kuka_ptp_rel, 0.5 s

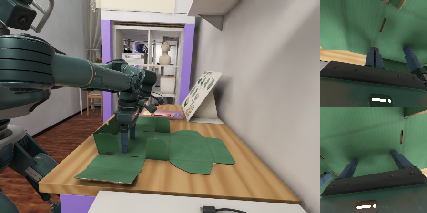R joints 97 19 -103 90 -83 79 -108, 468 -40 15, 1 0 -100, -3 -100 0, 99. L joints 94 26 -97 85 -73 94 -124, 454 109 33, -27 1 -96, -3 -100 0, 3. Torso joints 264. Base. Camera 590 -614 285, -3 97 -23, 100 4 5

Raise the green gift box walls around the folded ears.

R: PTP_REL {A1 0.03, A2 0.02, A3 0.00, A4 0.09, A5 -0.02, A6 0.00, A7 0.08}
R: GRIP(100.0)
L: PTP_REL {A1 -0.06, A2 -0.19, A3 -0.04, A4 -0.23, A5 0.04, A6 0.28, A7 -0.32}
L: GRIP(21.9)
